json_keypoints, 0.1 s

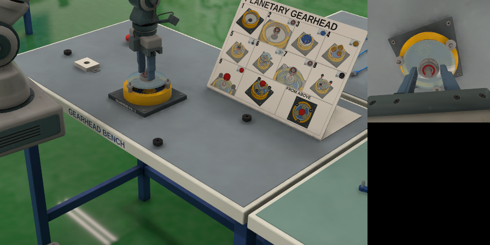R 473 -42 86, 1 0 -100, -10 -99 0, 46. Base. Camera -394 -1373 843, 52 69 -50, 80 -60 1
{"arm": {"points": [472.7, -41.5, 206.4, 476.8, -9.0, 86.4, 470.1, -74.2, 86.4]}, "base": [0.0, 0.0, 0.000]}

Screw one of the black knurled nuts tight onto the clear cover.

{"arm": {"points": [472.8, -41.6, 217.3, 476.8, -8.9, 97.3, 470.1, -74.2, 97.2]}, "base": [-0.2, 0.0, 0.000]}
